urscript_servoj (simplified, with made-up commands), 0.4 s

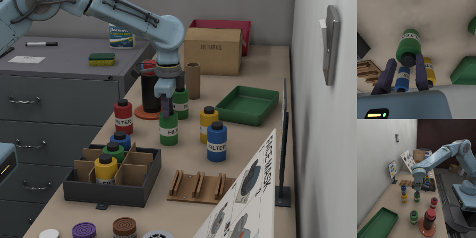R joints -17 44 14 76 -31 71 13, 614 252 99, 1 0 -100, 0 100 0, 39. Torso joints 440. Camera 864 -1003 643, -16 90 -41, 99 17 -1
servoj([-0.2907, 0.7722, 0.2421, 1.3321, -0.5368, 1.2387, 0.2235])
rq_move(115)
set_torso([0.440])

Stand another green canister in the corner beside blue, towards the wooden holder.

rq_move(250)
